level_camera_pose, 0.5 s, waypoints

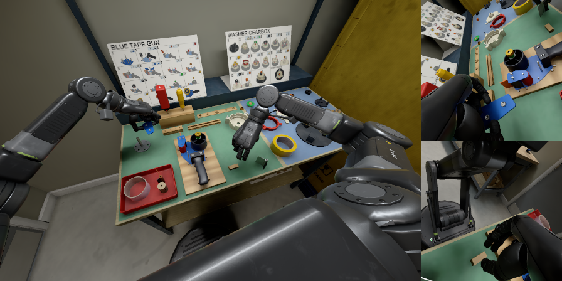R 135 471 311, -1 100 0, -59 0 -81, 17, tips 15 31 125, 24 63 125, 6 63 125, -10 41 66, -21 39 60. L -249 422 406, 0 100 0, -84 0 -55, 18, tips 16 -24 107, 17 -68 108, 6 -45 65, -10 -42 58, -22 -41 53. Base. Head -22 51. Camera 578, 0 78 63, 100 0 0
R534618328499600500441500419017t500500500i500500500m500500500r500500500l500500500 L438606352500600500416500445018t500500500i500500500m500500500r500500500l500500500 B500500500 E500500

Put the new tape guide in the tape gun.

R556621331500600500449500414017 L438605352500600500416500445003t500498499i501505498
